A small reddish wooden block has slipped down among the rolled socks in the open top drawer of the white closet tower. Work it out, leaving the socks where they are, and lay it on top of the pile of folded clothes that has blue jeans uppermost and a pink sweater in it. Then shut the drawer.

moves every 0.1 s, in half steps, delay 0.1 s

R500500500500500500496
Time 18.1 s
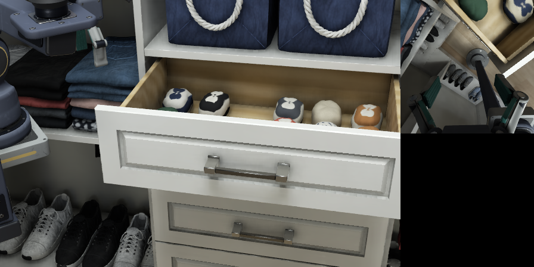C530 R440619535500600500552500414096e414513486

R514500501504496498500
R537502501508492496488
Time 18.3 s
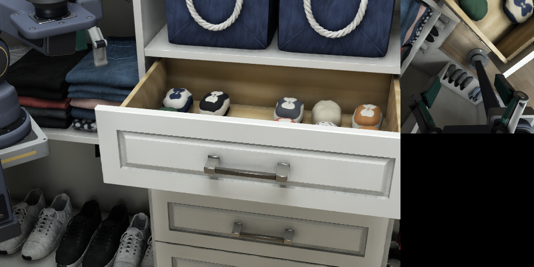C530 R441619536500600500552500415096e414513486

R563504500512486494500
R583504503516480489480
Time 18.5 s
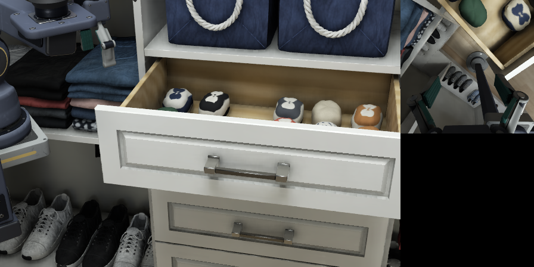C530 R446619536502600504555503417095e414513486

R596504502518478486500
R602504502518476486482
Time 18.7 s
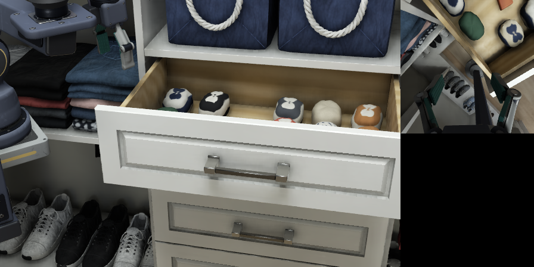C530 R456620536505599511562505422082e417514486

R603504503518476486500
R602504502519476484491
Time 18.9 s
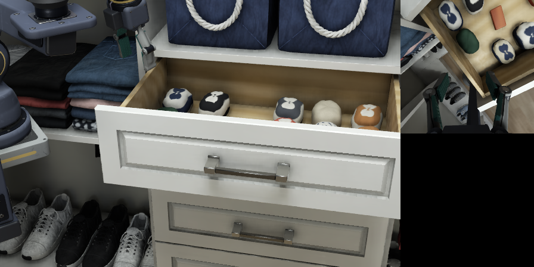C530 R467620536509598518569507428068e420514487

R600510503519476482500
R599518505517478480491
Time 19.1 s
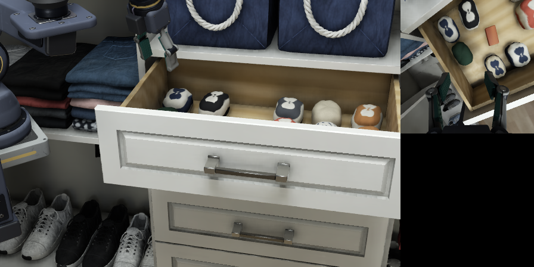C530 R479621536512596526576508436062e426516488

R590530508516480482500
R581544509515482484497
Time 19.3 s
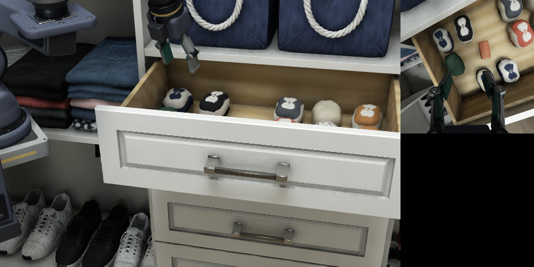C530 R489623537516593533581506442056e433518488

R569558512511484486500
R555568514510488487500
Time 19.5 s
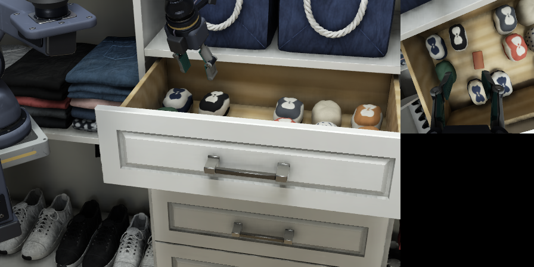C530 R498629537519590539585504448054e443522487

R539572515507490490500
R529574515506492492500
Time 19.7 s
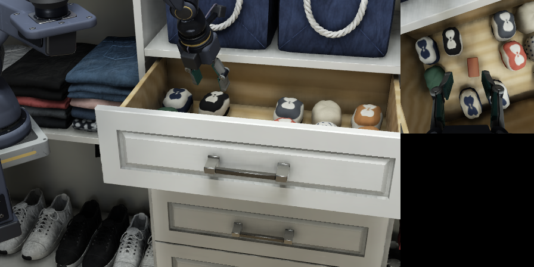C530 R504637539521588543588502452054e453527485

R521566516505494494500
R513550512504496495500
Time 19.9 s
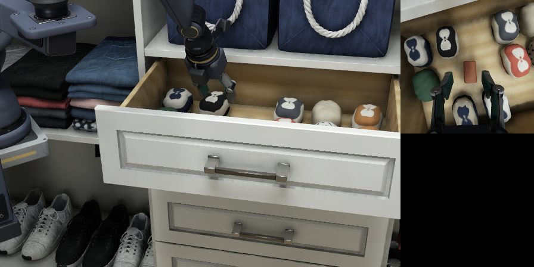C530 R507645540522587545589501454054e462534483

R507530508
hold
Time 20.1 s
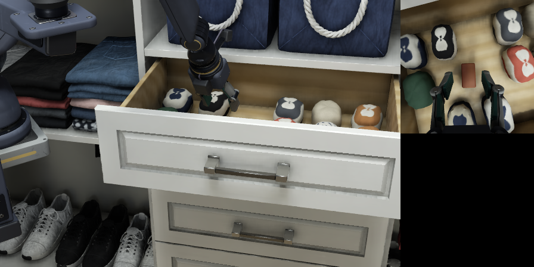C530 R508650541523586546590500456054e467540481

R499502502
hold
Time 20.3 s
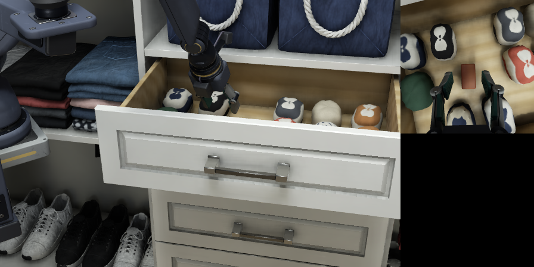C530 R508651542523586546590500456054e468541481

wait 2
R504516505
R508532509
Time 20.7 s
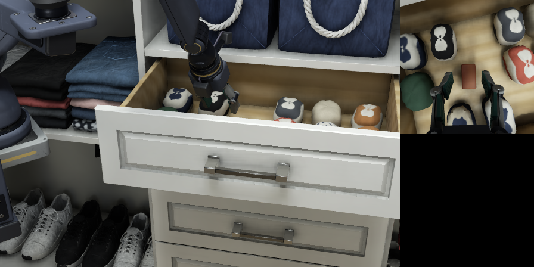C530 R508651542523586546590500456054e468541481

R508540509
R506542509
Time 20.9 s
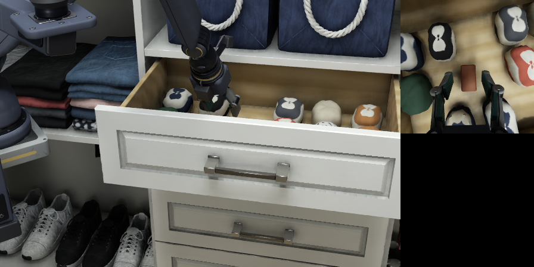C530 R509654543523586546590500456054e471544481

R506542509
R504538505
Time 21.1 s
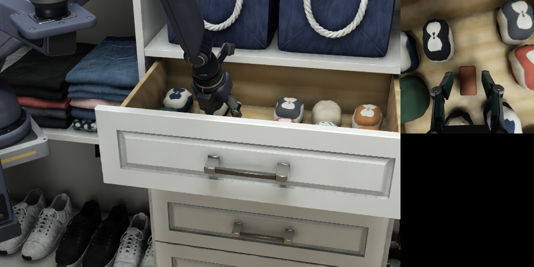C530 R510659544523586546590500456054e474548482

R502532504
R500526503
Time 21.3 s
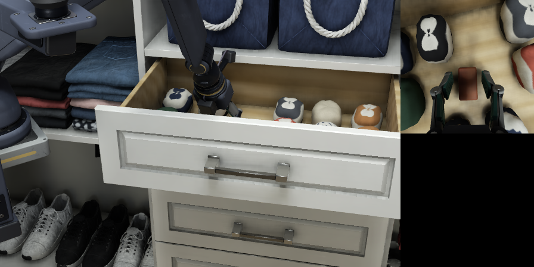C530 R510663544523586546590500456054e476552482

R500516500
hold
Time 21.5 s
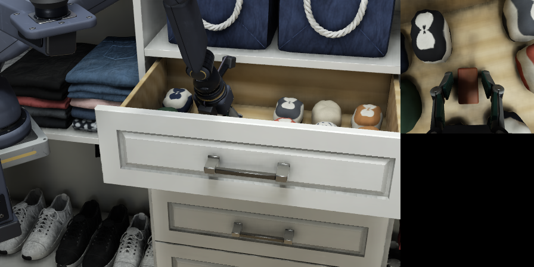C530 R510666545523586546590500456054e478555482

hold
R500500500502500501475
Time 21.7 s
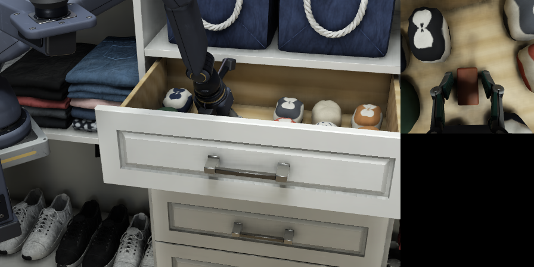C530 R510667545523586546590500456054e478556482

hold
hold
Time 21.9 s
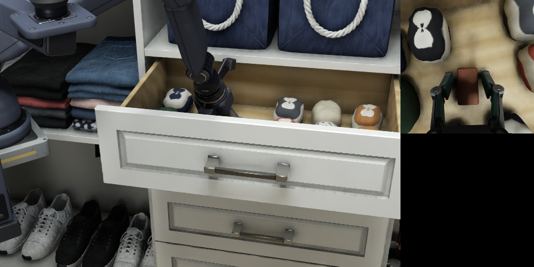C530 R510667545523586546590500456054e478556481

hold
hold
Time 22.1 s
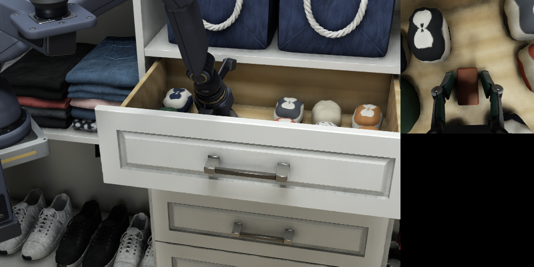C530 R510667545522586547590501456049e478556481

hold
hold
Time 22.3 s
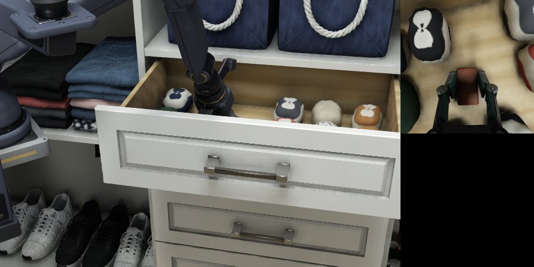C530 R510667545522586547590501456039e478556481

hold
hold
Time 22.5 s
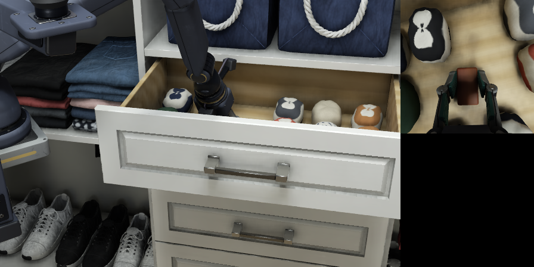C530 R510667545522586546590501456039e478556481

hold
R498476499501500498500
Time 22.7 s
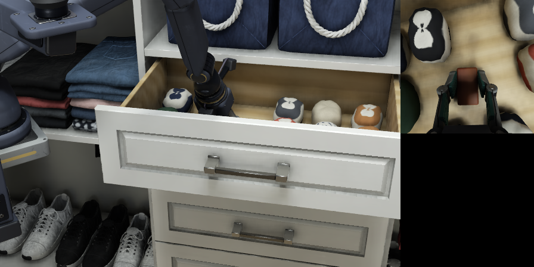C530 R510667545522586547590501456039e478556481

R498452499
R494436498501500498500
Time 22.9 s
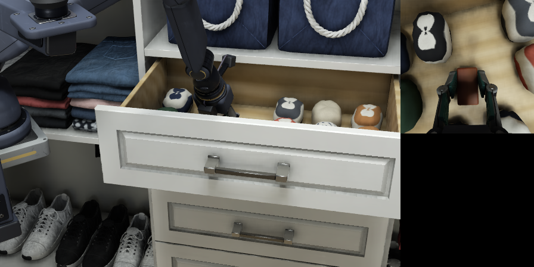C530 R510663544523585547590500456039e478555480

R490426500
R478418503500496500500
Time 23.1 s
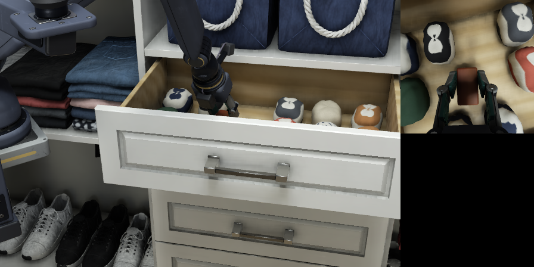C530 R509656544524585547590500455039e474549480

R467416507496494502500
R456418512493492502500
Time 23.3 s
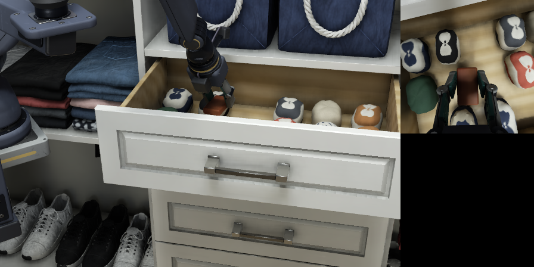C530 R506646545523585547590500457039e468541481

R444420518492488504500
R431430521490486503500
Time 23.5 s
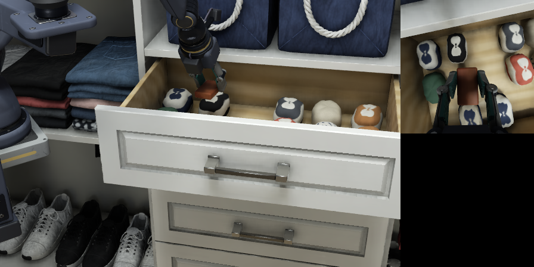C530 R501637546520587546592499460039e459532484

R422442524490488503500
R413460525492488504500
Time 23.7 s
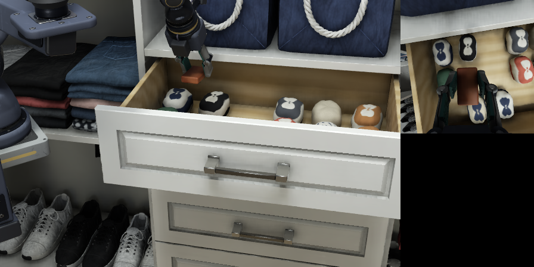C530 R493630549517588544594499465039e449526488

R407476527495486504500
R404492530496488502500
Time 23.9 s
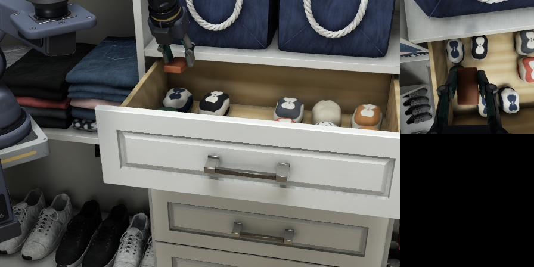C530 R483626551514590542595499469039e441521490

R405504533499488502500
R405512536502488501500
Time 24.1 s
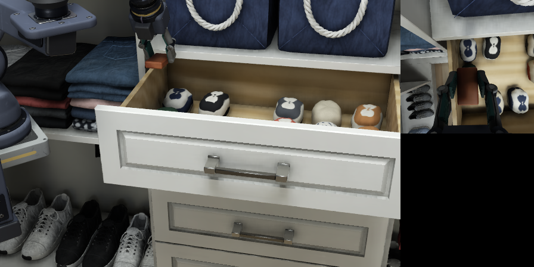C530 R472625555512590541596499474039e435519492

R405516539502488501500
R409522541504488501500
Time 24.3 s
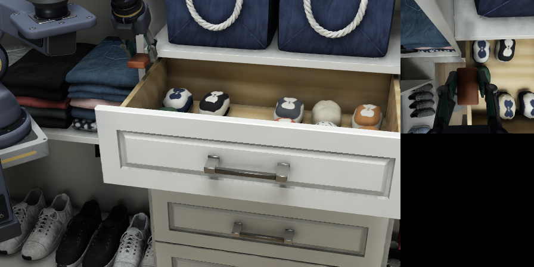C530 R462627559510590542598499478039e432519493

R412526544507488500500
R415528546507488500500
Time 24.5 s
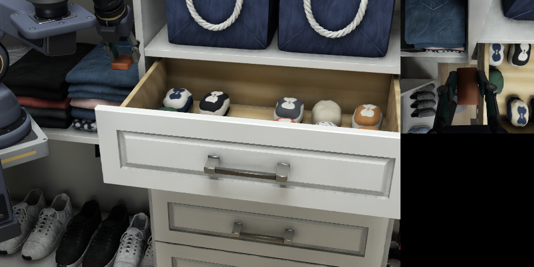C530 R452630564508589544598500482039e430519496

R420530552507488500500
R433528565508488499500
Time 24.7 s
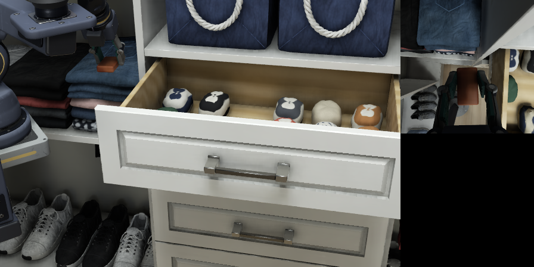C530 R443633569506588547599500487039e430520500

R449528574508490499500
R468526581510492500500
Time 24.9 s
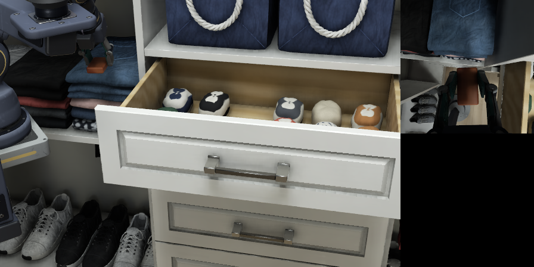C530 R436636577505587550600500491039e431523506

R488524586510494500500
R502520587507494500500
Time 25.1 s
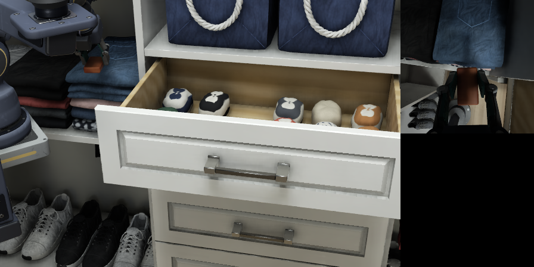C530 R433639586503585553600500494039e431527513

R513518585506496499500
R520516583508498499500
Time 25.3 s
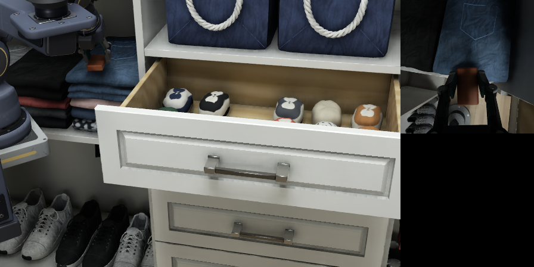C530 R433642595502584555600500496039e432532519

R525514577507498500500
R521510561506498499500
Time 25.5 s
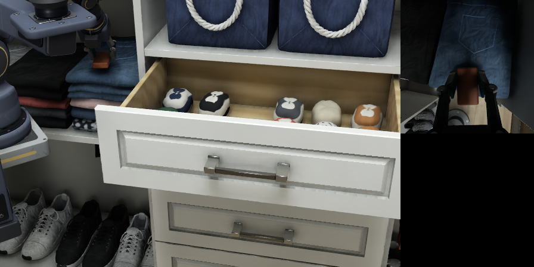C530 R435644604502582557600500497039e433537525

R517508543
R512504524
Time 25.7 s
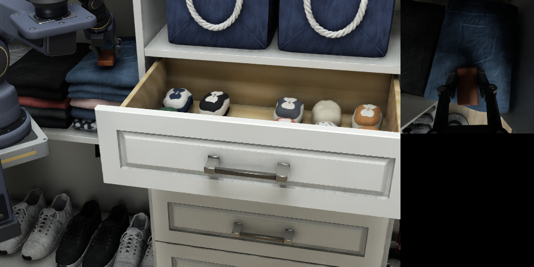C530 R437645610502581558600500497039e433541528

hold
hold
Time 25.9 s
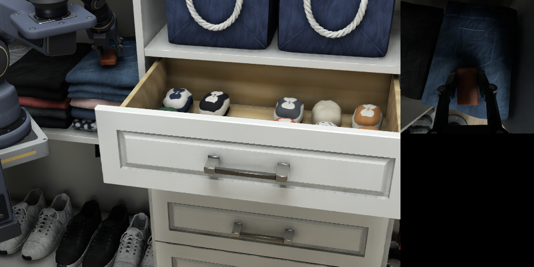C530 R438645612502581558600500497039e433543530

hold
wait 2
R500502500497498500500
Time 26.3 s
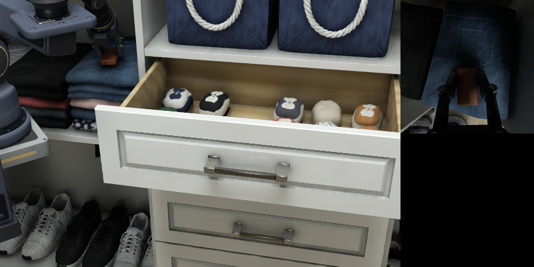C530 R438645612502581558600500497039e433542530

R500506503492498501500
R500510503492500501500
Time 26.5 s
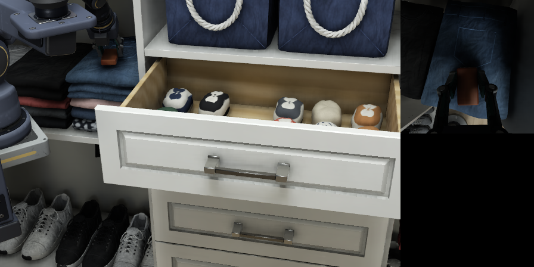C530 R438645612501582557600500498039e433543530

R499510502
R500510500
